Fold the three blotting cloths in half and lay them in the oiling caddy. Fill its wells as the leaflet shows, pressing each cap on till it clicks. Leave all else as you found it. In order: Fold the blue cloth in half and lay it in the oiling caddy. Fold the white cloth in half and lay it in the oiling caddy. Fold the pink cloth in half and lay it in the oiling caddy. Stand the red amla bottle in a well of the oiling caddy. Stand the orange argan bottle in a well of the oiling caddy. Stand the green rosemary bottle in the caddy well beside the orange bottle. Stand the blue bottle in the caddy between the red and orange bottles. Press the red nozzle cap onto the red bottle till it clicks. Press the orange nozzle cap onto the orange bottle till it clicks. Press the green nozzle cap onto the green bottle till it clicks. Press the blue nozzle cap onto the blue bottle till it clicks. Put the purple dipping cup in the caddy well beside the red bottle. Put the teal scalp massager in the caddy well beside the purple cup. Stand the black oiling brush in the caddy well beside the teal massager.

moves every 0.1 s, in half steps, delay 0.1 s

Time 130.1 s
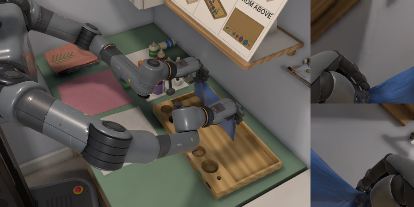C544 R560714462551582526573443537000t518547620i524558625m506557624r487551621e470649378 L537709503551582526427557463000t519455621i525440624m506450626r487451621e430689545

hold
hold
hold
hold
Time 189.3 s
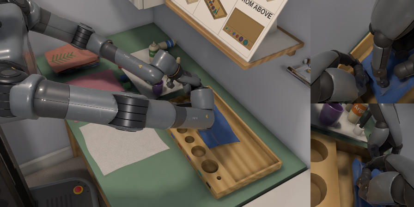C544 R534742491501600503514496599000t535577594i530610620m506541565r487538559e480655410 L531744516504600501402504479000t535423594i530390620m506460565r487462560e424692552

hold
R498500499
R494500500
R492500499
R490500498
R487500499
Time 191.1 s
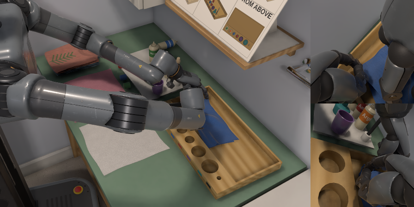C544 R525740489501600503514496599000t535577594i530610620m506541565r487538559e480649403 L531744516504600501402504479000t535423594i530390621m506460565r487462560e424692552

R502488496
R502490494
R505488493
R506488492
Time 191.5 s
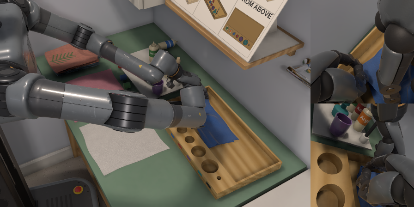C544 R526737489501600504514496599000t535577594i530610620m506541565r487538559e479647402 L531744516504600501402504479000t535423594i530390621m506460565r487462560e424692552

R506488492
R506488492
R506490492
R505494493
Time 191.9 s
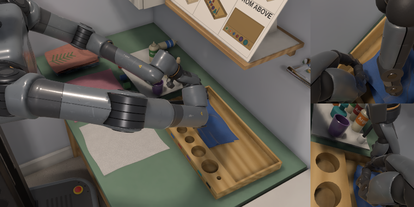C544 R527734486501600504514496599000t535577594i530610620m506541565r487538559e479645400 L531744516504600501402504479000t535423594i530390621m506460565r487462560e424692552

R504496495
hold
hold
R500500500
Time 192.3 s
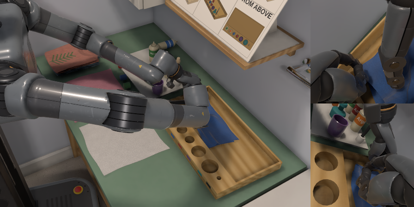C544 R528733485501600504514496599000t535577594i530610620m506541565r487538559e479644399 L531744516504600501402504479000t535423594i530390621m506460565r487462560e424692552

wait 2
R500492500e501496498 L500494500e501488503
R500476500e501482498 L500480500e501474503
R500462500e500466500 L500462500e502464501
R498450499e500456500 L498450499i500499499e502458501
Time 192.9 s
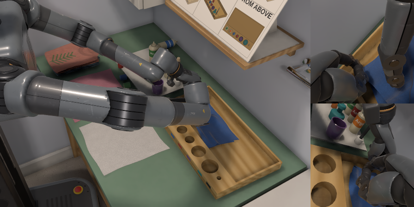C544 R528731485501600503514497599000t535577594i530610620m506541565r487538559e479642399 L531742517503600500402503479000t535423594i529392621m506460565r487462560e424690552

R498448499e500452500 L498448499i500498499e501456503
R500456500e499458502 L500456500e500458500
R500462500e501462503 L500460500e501460498
R500462500e501462503 L500460500e500460500
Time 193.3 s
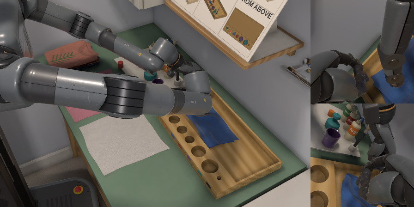C544 R528719485501600503514496599000t535577594i530610620m506541565r487538559e479632399 L531730516503600501402503479000t535423594i529391620m506460565r487462560e424681553

R500462500e501462503 L500462500e500460500
R499462502e501462503 L500462500e500460500
R500464500e501464503 L500464500e501462498
R500474500e501472503 L500474500e499466497
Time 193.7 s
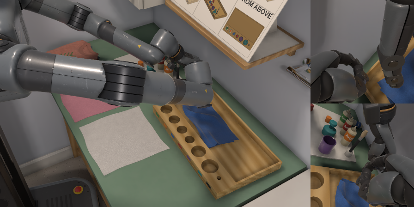C544 R528710485501600503514496599000t535577594i530610620m506541565r487538559e479624399 L531722516503600500402503479000t535423594i529390620m506460565r487462560e424672553

Le499482497
hold
R500500500
hold
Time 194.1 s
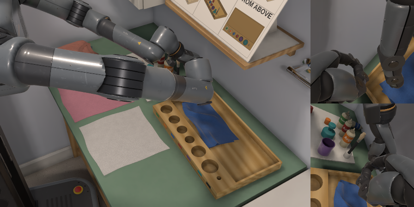C544 R528708485501600503514496599000t535577594i530610620m506541565r487538559e479620399 L531720516503600500402503479000t535423594i529390620m506460565r487462560e424667552

hold
hold
Lt499508510i500500501m500501505r500501501
Lt496531525i500503502m500497528r501505513
Lt490568531i500504503m500469554r500487548
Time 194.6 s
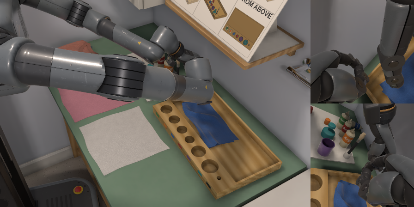C544 R528708485501600503514496599000t535577594i530610620m506541565r487538559e479620399 L531720516503600500402503479000t535426599i530390621m506461568r487463560e424667552

Lt486575520m500446552r497456560
Lt485562505m500438532r495430546
Lr495446518
Lt495515496m500481500
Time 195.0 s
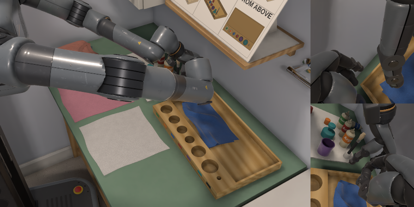C544 R528708485501600503514496599000t535577594i530610620m506541565r487538559e479620399 L531720516503600500402503479087t520503625i529394623m506406625r484415624e424667552

Lt498506498m500492499r499486497
Lr499491498
hold
hold
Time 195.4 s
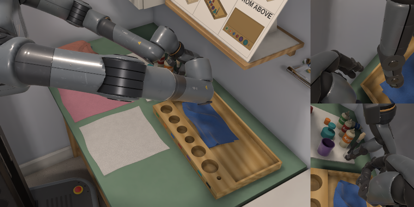C544 R528708485501600503514496599000t535577594i530610620m506541565r487538559e479620399 L531720516503600500402503479096t517513622i529394623m506394625r482394621e424667552

Rt500495507i500500501m500499503
Rt498476522i500499502m500498519r501496511
Rt490439532i500497503m500523550r500507542
Rt487425523i500496502m500554555r498542560
Rt485436509m500566539r495568549
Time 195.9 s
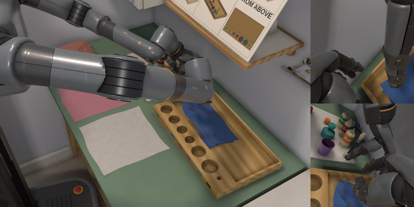C544 R528708485501600503514496599002t533556615i529610622m506539586r488533573e479620399 L531720516503600500402503479096t517513622i529394623m506393624r482393621e424667552

Rt489459496r495558523
Rm500524500r497531502
Rr499514498
Rm500503499r499509499
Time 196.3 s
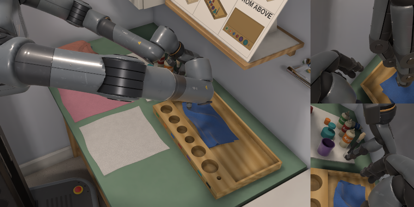C544 R528708485501600503514496599096t518490623i529603625m506604625r483598622e479620399 L531720516503600500402503479096t517513622i529394623m506393624r482393621e424667552

Rt499502501i500499500m500498500r500500499 Lt500498501i500502501m500502500r500503500
R500500496499504502500t500504501i500497500m500495500 L495498496t500496501i500504501m500505500r500505500
R498502488499508502500i500497500m500495500r500496500 L488498493501498498500i500504501m500505500r500505500
R497502481500512500500t500505501i500500499m500495500r500497500 L480498490t500494501i500505500m500505500r500505500
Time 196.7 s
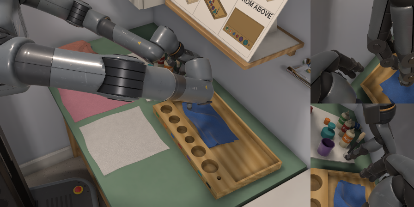C544 R528708485500600503515497599096t517489623i528598626m506605625r482602621e479620399 L530719516503600500402503479096t517512622i529396624m506395624r482396621e424667552

R495504476500516500500t500504501i501504499m500499500 L475498487500496500500t500492502i500505501m500501500
R493504471500520500500t500514503i500499500m500497500 L466496482500494500500t500499501i500502500m500502500r500502500
R490506466500524500500t500501500i500504498m500498500 L458498481500494500500t500497501i500503501m500502500
R487508464500528500500t500507502i500499500m500496500 L454500481500494500500t500489502i499508501m500505500
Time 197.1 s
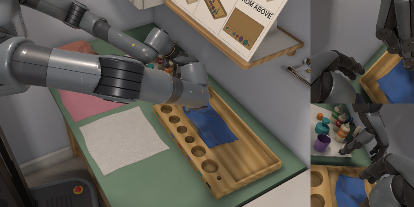C544 R527709480500600503527497596086t517496624i528596626m506601625r483599621e478617395 L525719513504600501403504476088t517505624i528402625m506399624r483401621e420670553

R481510466500528500500t500516502i500495501m500494501 L451498482500494500500t499500500i500499500m500501500
R478510469498526499500t500494499i501508498m500501500 L449498481501494498500t500496500i500502500m500502500e475512509
R477512473498526499500t500494499i501507498m500501500 L448500479502492501500t500507498i501495499m500498500
R473512476500528500500t500501500i500501499m500498500 L446504480501492503500m500499500
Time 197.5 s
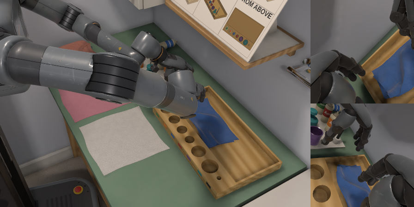C544 R523711472501600503547497588070t517507627i528591628m506596625r483599621e476611390 L514718509505600501404505471082t517501625i528404625m506402624r483401621e414674555

R468512478500526500500t500495498i500503498m500501499 L445504482499492502500
R465514479497526501500t500502500i501503499m500499500 L442504483499492502500
R463516478497526501500t500508501i500501500m500498500 L438506483499492502500
R460516477497526501500t500495499i501509497m500502500 L434508486498490504500e467514506
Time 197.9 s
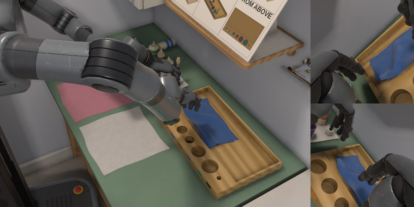C544 R516714467501600503564497577079t517500625i528593627m506597624r483599621e475604391 L502719505504600501407504465087t517505624i528402625m506401624r483401621e407678555

R456516475497526501500i501509497e499484508 L432510487498490504500
R455518477497526501500i501508498e498502490 L427512487500492504500
R453520476497526501500i501505498e497518477 L427512489500492504500
R455520479497522501500e498524480 L435512490498492504500
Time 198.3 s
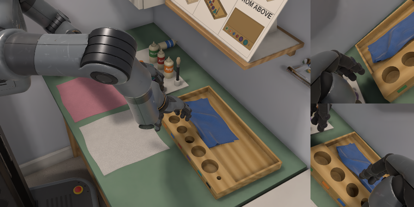C544 R508717463501600501577498564084t517497625i528597626m506598625r483599621e475601392 L488720503503600500409503459087t517505624i528401625m506401624r483401621e399681557

R461516484499518502500e497526481 L443512492499492502500
R472512490500514500500e497522481 L457508495
R479508493500510500500e498520490 L469506496499498502500
R488506497e499512493 L484504498
